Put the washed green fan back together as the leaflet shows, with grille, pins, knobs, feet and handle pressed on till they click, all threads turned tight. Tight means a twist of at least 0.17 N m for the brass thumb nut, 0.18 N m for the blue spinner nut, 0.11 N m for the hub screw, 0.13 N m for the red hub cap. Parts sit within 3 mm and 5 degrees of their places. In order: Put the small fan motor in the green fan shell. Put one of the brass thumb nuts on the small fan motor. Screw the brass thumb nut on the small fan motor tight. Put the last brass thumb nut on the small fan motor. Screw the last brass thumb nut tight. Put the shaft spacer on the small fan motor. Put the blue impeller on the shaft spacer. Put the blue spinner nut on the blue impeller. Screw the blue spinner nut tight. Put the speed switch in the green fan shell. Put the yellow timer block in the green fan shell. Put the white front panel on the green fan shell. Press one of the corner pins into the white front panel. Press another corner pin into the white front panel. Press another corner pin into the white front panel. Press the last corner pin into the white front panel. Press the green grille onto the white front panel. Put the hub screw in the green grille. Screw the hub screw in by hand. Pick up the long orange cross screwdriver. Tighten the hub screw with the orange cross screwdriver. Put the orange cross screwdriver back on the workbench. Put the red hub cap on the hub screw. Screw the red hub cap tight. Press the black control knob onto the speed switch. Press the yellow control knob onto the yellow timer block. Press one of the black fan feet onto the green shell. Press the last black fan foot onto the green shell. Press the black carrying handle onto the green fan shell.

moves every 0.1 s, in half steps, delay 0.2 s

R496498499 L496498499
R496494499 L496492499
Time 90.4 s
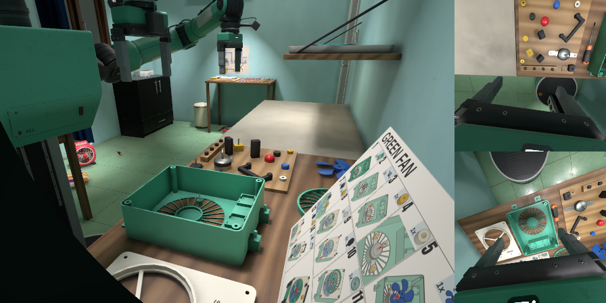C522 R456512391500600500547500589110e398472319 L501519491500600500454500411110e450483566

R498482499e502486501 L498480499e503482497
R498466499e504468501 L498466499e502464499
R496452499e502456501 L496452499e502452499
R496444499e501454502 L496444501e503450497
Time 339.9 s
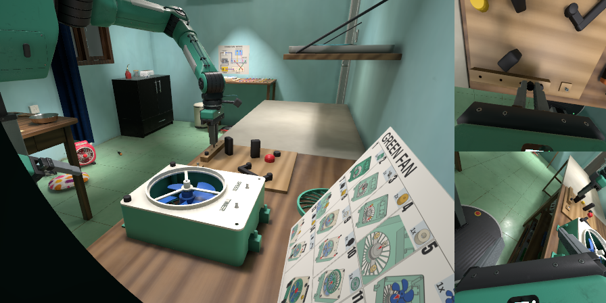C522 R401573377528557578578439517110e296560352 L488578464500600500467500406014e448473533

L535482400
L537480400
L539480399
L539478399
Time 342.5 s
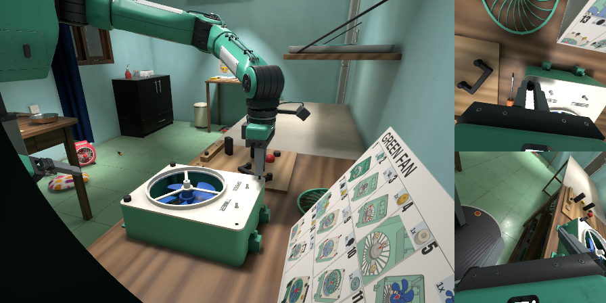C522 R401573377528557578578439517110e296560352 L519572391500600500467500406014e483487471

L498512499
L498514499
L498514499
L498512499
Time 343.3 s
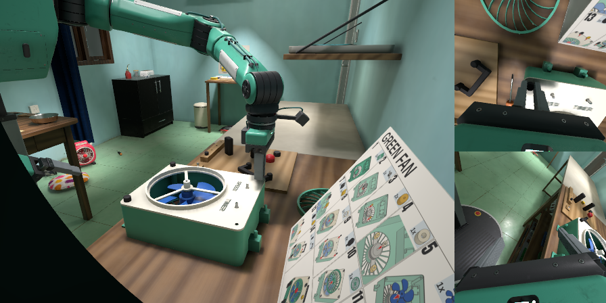C522 R401573377528557578577439517110e296560352 L519575391501600500467500406014e483488470

hold
hold
hold
hold
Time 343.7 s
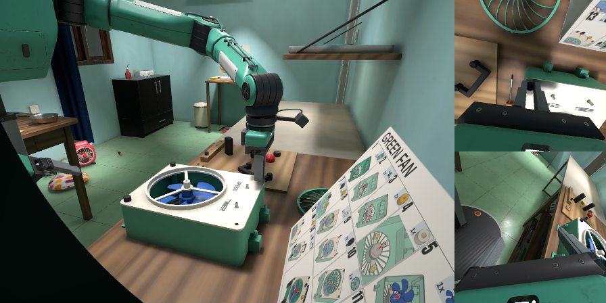C522 R401573377528557578577439517110e296560352 L519575391501600500467500406014e483489470

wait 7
L500500500
hold
hold
hold
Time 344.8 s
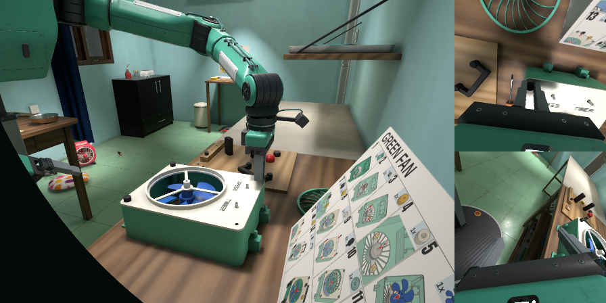C522 R401573377528557578578439517110e296560352 L519575391500600500467500406014e483489471

hold
L498498499500500500500
hold
hold
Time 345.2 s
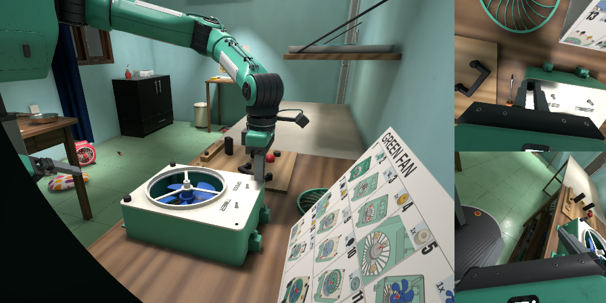C522 R401573377528557578577439517110e296560352 L519575391500600500467500406014e483489471

hold
L498498499500500500511
hold
hold
hold
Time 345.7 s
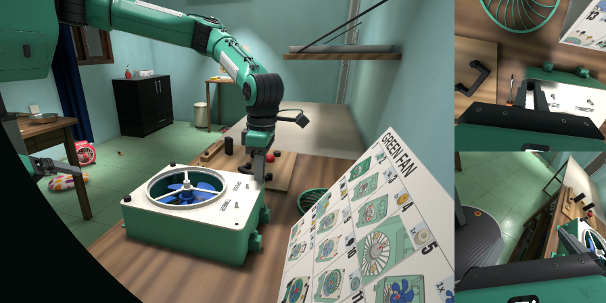C522 R401573377528557578578439517110e296560352 L519575391500600500467500406025e483489471

L496494501
L496486501499500498500
L493474511499500498507
L477464539
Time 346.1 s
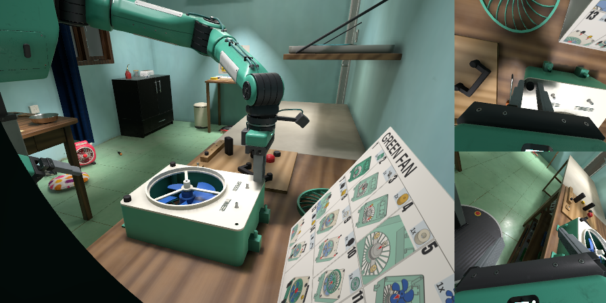C522 R401573377528557578578439517110e296560352 L518574391500600500467500406025e483488471

L464464567
L452484587
L448506594
L447516598e466488588
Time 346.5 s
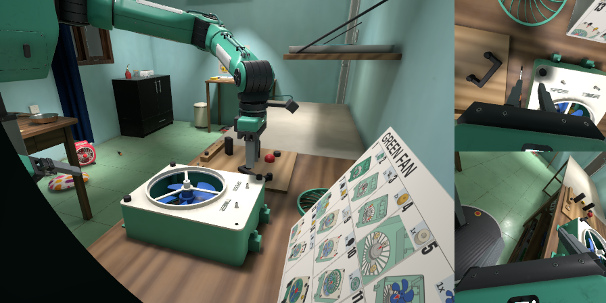C522 R401573377528557578577439517110e296560352 L512568403501600499467500406032e480484486

L448516596
L446516595
L446516595
L448514596
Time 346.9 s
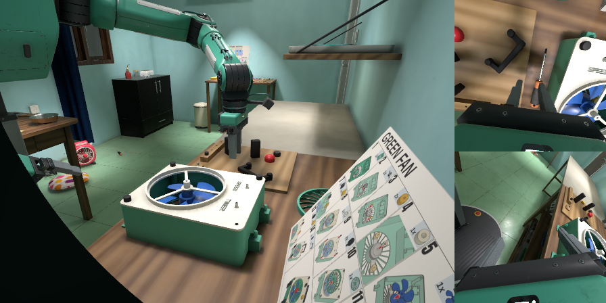C522 R401573377528557578578439517110e296560352 L501572424501600499467500406032e471482505

L447516598
L448516596
L448516596502498501500
L446514595
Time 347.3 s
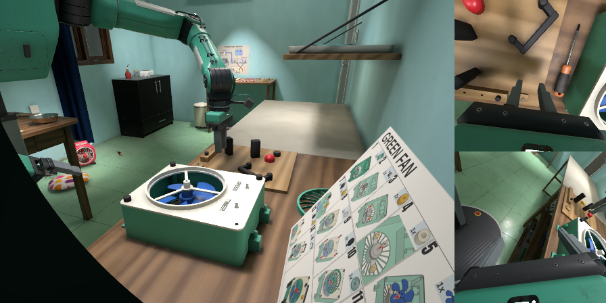C522 R401573377528557578577439517110e296560352 L490576445501600499467500406032e459479522

L452516587
L461518568
L473518547
L486512523
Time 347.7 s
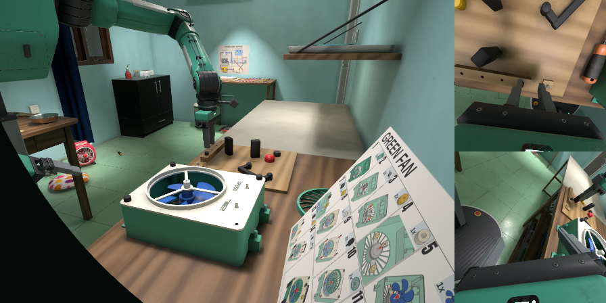C522 R401573377528557578577439517110e296560352 L480579463501600500467500405032e448474533

L494504509
hold
hold
L498514499
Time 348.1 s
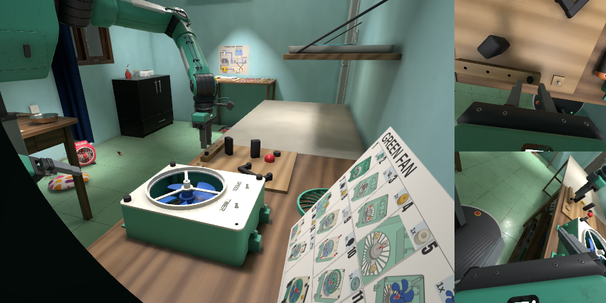C522 R401573377528557578578439517110e296560352 L478581466500600500467500405032e446473535

L498530499
L496536499
L496530499
L498516499
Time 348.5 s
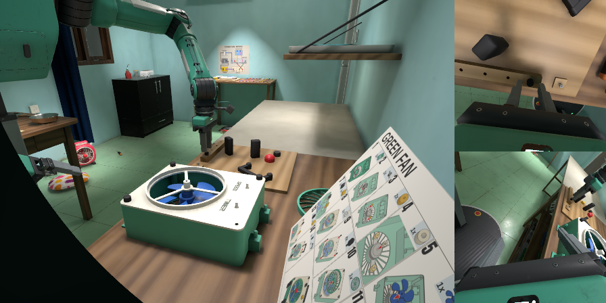C522 R401573377528557578578439517110e296560352 L478587466500600500467500405032e448475533

hold
hold
L498498499500500500468
hold
hold
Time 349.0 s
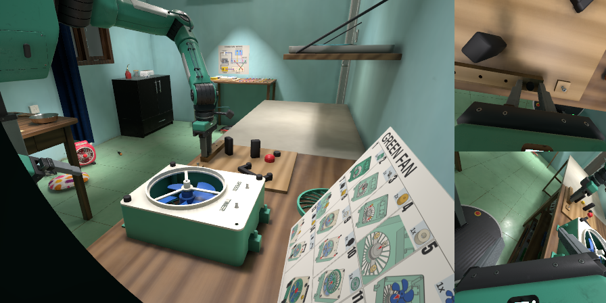C522 R401573377528557578577439517110e296560352 L478589466500600500467500405031e449476532

hold
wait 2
L496476499
L497452497
L498426491
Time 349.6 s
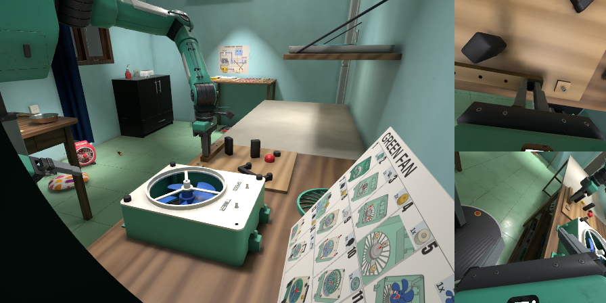C522 R401573377528557578578439517110e296560352 L478587466500600500467500405014e448475533

L501412480
L510422449
L516448415e547510465
L520472396
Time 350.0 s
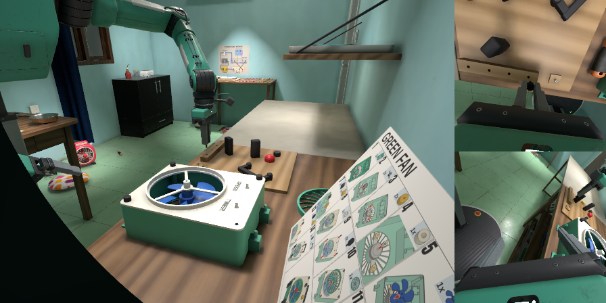C522 R401573377528557578577439517110e296560352 L479573463501600500468500405014e446472535

L521486390
L517492391
L519492391
L519490389
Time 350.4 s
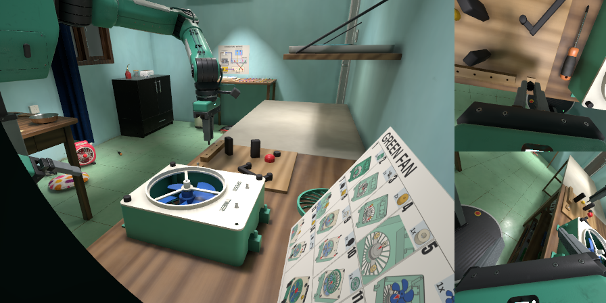C522 R401573377528557578578439517110e296560352 L484568441500600500467500405014e461478521

L519492389e559520410
L519492389e556512405
L519492389
L521490392
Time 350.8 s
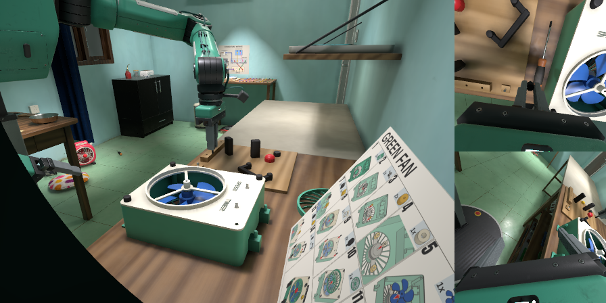C522 R401573377528557578578439517110e296560352 L488567418500600500468500405014e474482501

L519490391
L519490391
L519492391
L519492389
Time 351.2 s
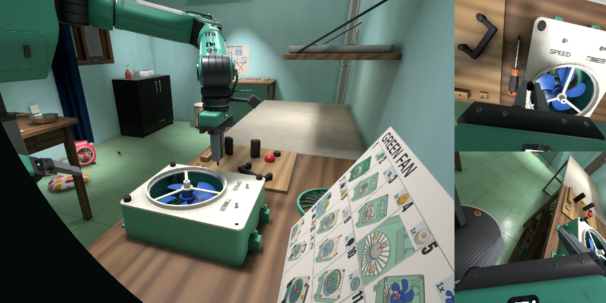C522 R401573377528557578578439517110e296560352 L493565395500600500467500405014e482486480

L519492389e514504392
L519492391e508500390
L521492392
L521496392
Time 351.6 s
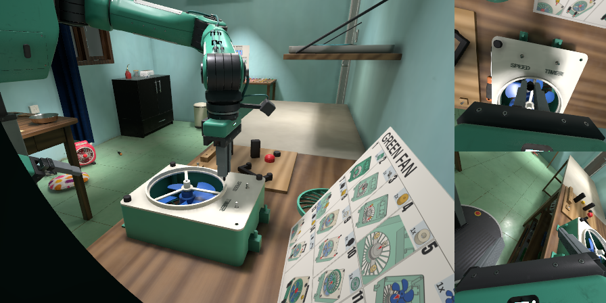C522 R401573377528557578578439517110e296560352 L499564368500600501468501405014e485487457

L519504399499502498500
L511520426
L506534462
L503528488
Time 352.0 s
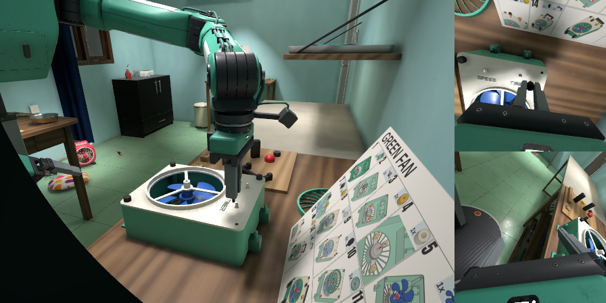C522 R401573377528557578578439517110e296560352 L502565349500600500467500406014e482490436

L501512498
hold
hold
hold
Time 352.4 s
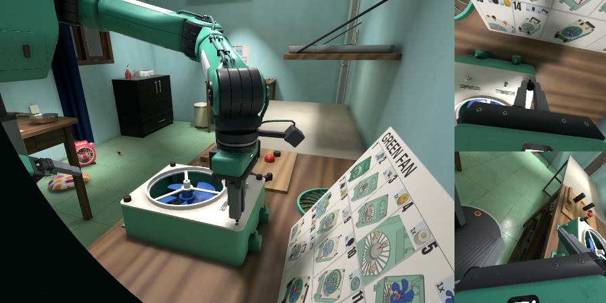C522 R401573377528557578577439517110e296560352 L503570346501600500467500406014e481492433

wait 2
L499500504
hold
L499498502
hold
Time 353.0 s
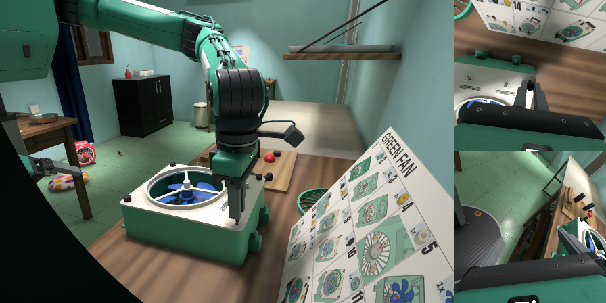C522 R401573377528557578577439517110e296560352 L503570346501600500467500406014e481492434

hold
hold
hold
hold
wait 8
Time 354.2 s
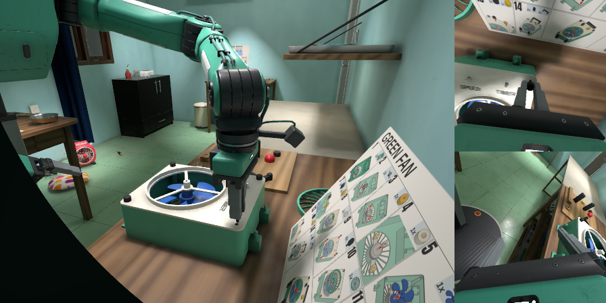C522 R401573377528557578577439517110e296560352 L503570346501600500467500406014e481492434

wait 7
L498500501
L496502501502500501500
L496506501
L496508499
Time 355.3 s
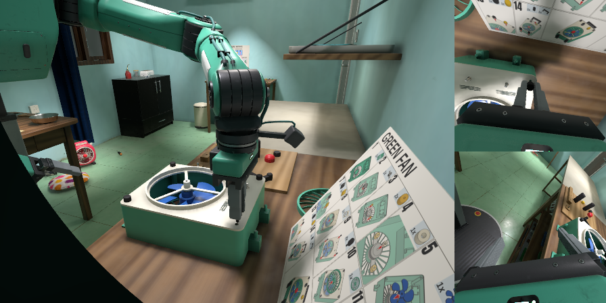C522 R401573377528557578577439517110e296560352 L503570346501600500467501406014e481492433

L498508499
L498508499
L498508501
L498510501
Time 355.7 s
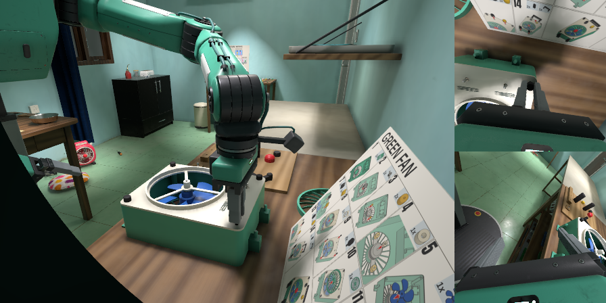C522 R401573377528557578577439517110e296560352 L503572346501600501467501406014e481493433

L498512501
L498514501e498502491
L498514501
L498516501
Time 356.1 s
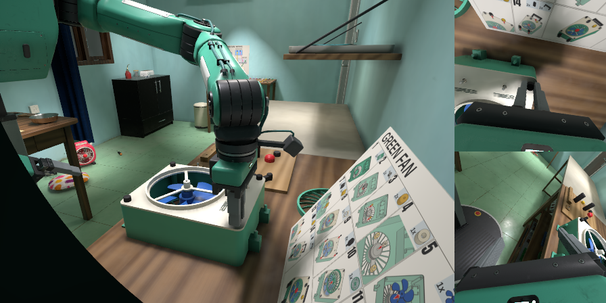C522 R401573377528557578577439517110e296560352 L503574346501600501467501406014e481494432

L498518501
L498522501
L498520501
L500500500
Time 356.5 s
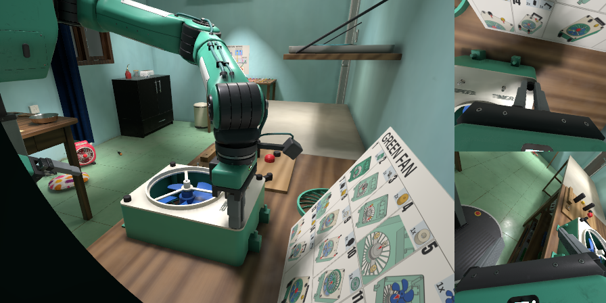C522 R401573377528557578577439517110e296560352 L503575346501600501467501406014e480494432

hold
hold
hold
hold
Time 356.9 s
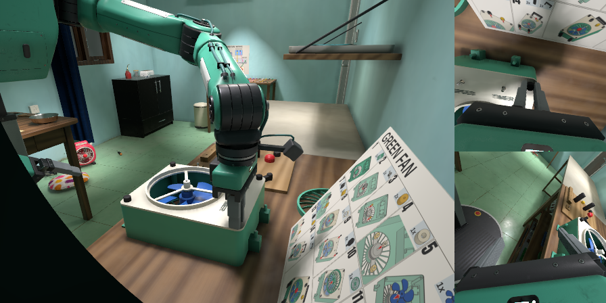C522 R401573377528557578577439517110e296560352 L503575346500600501467501406014e480494432

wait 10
L498498499500500500500
hold
hold
hold
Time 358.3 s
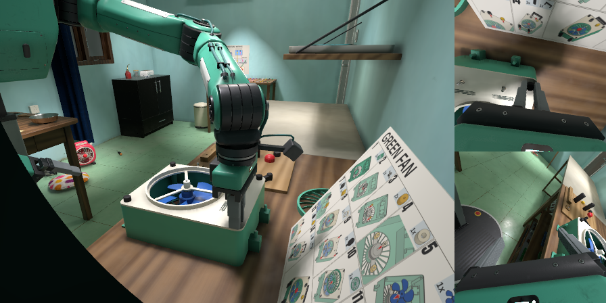C522 R401573377528557578577439517110e296560352 L503575346500600501467501406014e480494432

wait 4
L498498501500500500511
hold
hold
hold
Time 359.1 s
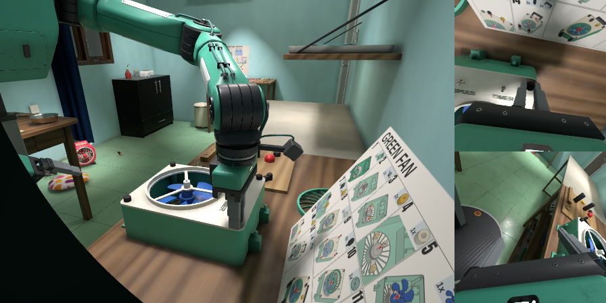C522 R401573377528557578577439517110e296560352 L503575346500600501467501406025e480494432

L498496501
L500486500
L500472500
L498460501
L498456501
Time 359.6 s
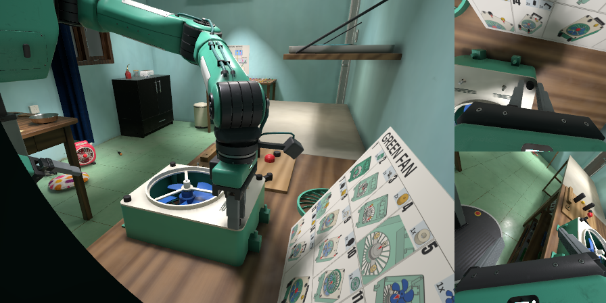C522 R401573377528557578577439517110e296560352 L503572346500600501467501406025e481493432

L498470499
L499488502
hold
hold
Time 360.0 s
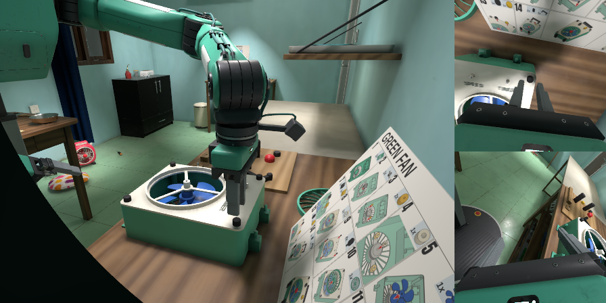C522 R401573377528557578577439517110e296560352 L503567346500600501467501406025e482490433

hold
B503503491
B509509475
B515516457
B519520445
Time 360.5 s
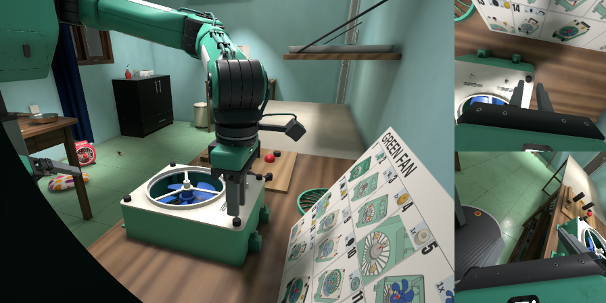C522 R401573376530556577578439514110e296560354 L503566341500600501464501407025e485490430

B521521440
L498498501 B521520442
B518517451
B512512466
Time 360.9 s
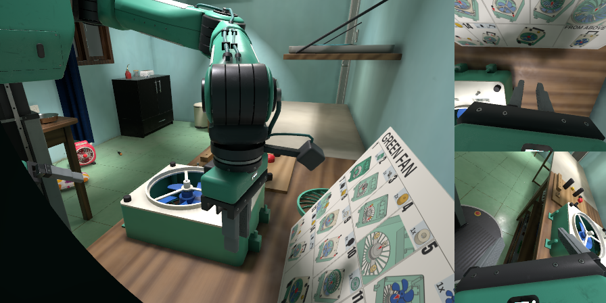C522 R408573369543557571579439501110e299560366 L502567318500600501449501414025e498490408

B505505485
hold
hold
hold
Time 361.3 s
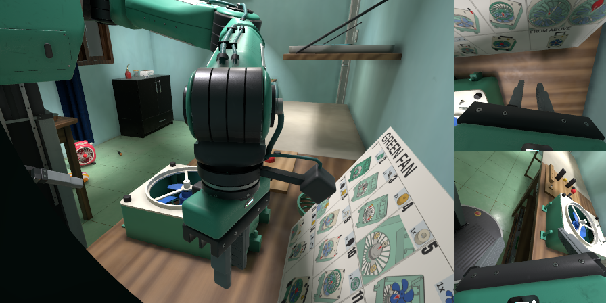C522 R409573366547557568579439496110e301560370 L500567310500600501444501418025e502490400

hold
hold
hold
hold
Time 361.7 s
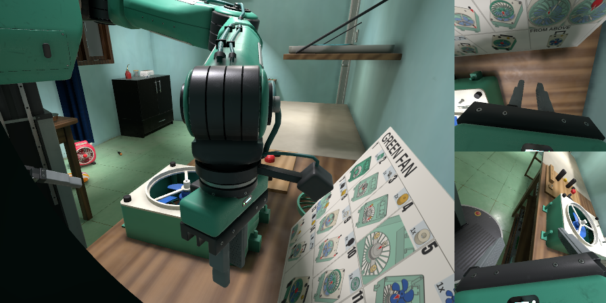C522 R409573366547557568579439496110e301560369 L500567310500600501444501417025e502490400

L505498520500500500517
L516502541
L527504569500498500500
L535506588
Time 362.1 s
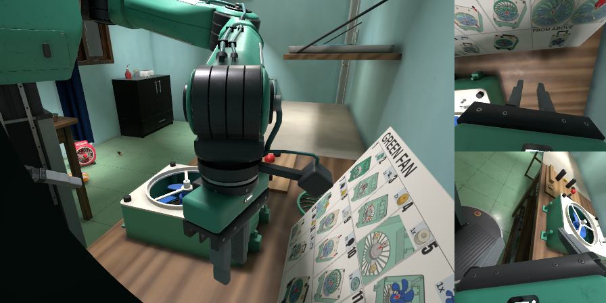C522 R409573366547556568579439496110e301560369 L501567314500600501444501417042e504491404

L538506599500496500500e533492594
L539506603
L539506602500498500500
L542508600500498500500
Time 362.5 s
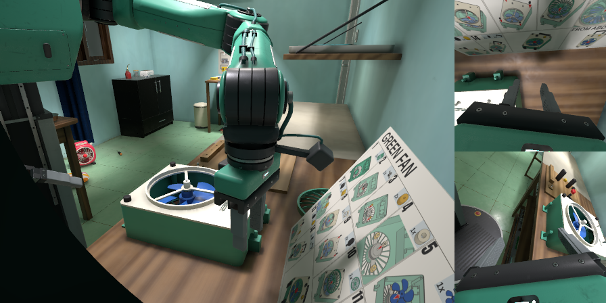C522 R409573366547557568579439496110e301560369 L509568334501600501445501416042e510489423

L551506594
L561506589499498502500e508486579
L570506579499496502500
L581504567500496500500
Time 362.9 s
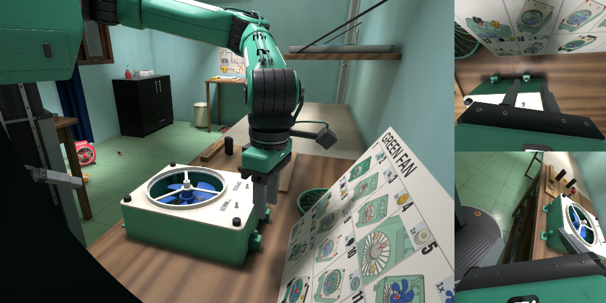C522 R409573366547557568579439496110e301560369 L520570354500600500446500416042e513488443

L587504562
L590504559500498500500
L590504559500496500500e501492521
L590504559
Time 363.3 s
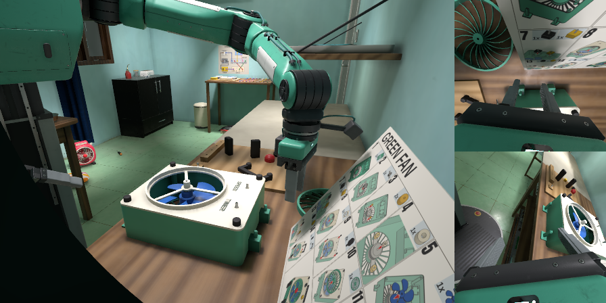C522 R409573366547557568579439496110e301560369 L539572368499600500448500414042e513487452

L588504557501498498500
L586510558501498498500
L579528552
L565548544500498500500
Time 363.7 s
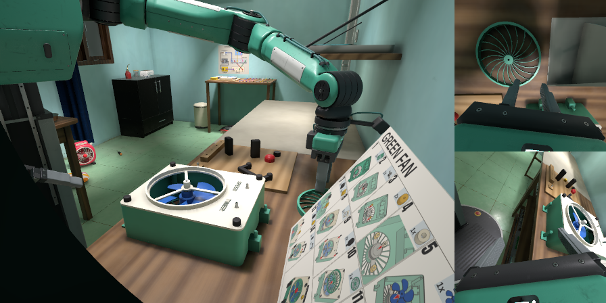C522 R409573366547557568579439496110e301560369 L561574382500600500450500413042e513487455

L539558525
L514554508
L500534500
L496512499
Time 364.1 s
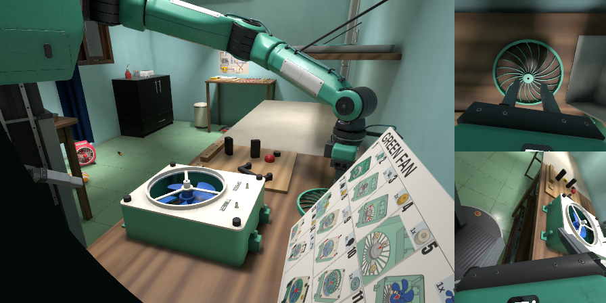C522 R409573366547557568579439496110e301560369 L568585387499600500451500413042e512493451

hold
L496498499
hold
hold
hold
